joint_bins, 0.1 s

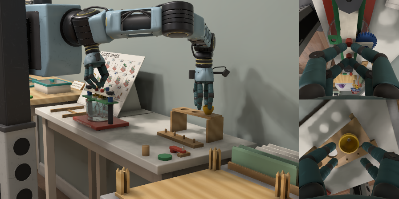R joints 108 68 -121 99 -85 75 -20, 467 -366 131, -1 0 -100, -67 -74 0, 48, tips 18 -32 131, 19 32 131, -19 32 131, -19 -33 131. L joints 111 52 -119 127 -75 56 54, 358 95 163, -7 -34 -94, 98 -21 0, 6, tips 18 10 130, 19 -11 130, -19 -6 131, -19 5 131. Torso joints 717. Base. Camera -755 -1329 430, 69 70 -18, 71 -70 0

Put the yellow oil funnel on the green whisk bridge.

128 128 128 128 127 128 129 93 128 128 128 128 127 128 128 127 128 128 129 128 128 128 128 128 128 128 128 0 128 130 129 128 125 129 128 126 129 128 130 129 128 128 128 128
